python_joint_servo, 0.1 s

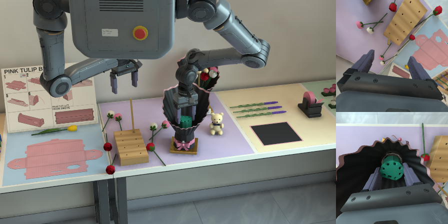R joints 26 45 -68 103 -66 -46 104, 290 -213 148, 0 0 -100, -43 90 0, 59. L joints 7 10 -49 106 42 -108 48, 357 52 262, 0 0 -100, -64 77 0, 94. Torso joints 660. Base. Camera -1530 -168 1227, 87 1 -50, 2 -100 1
right.servo_j([0.446, 0.786, -1.195, 1.796, -1.160, -0.802, 1.809])
right.gripper.move(0.059)
left.servo_j([0.128, 0.172, -0.858, 1.857, 0.728, -1.886, 0.845])
left.gripper.move(0.094)
torso.move(0.660)
base.move(0.000, 0.000, 0.000)

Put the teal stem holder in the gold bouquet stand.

right.servo_j([0.440, 0.781, -1.200, 1.779, -1.136, -0.801, 1.785])
right.gripper.move(0.053)
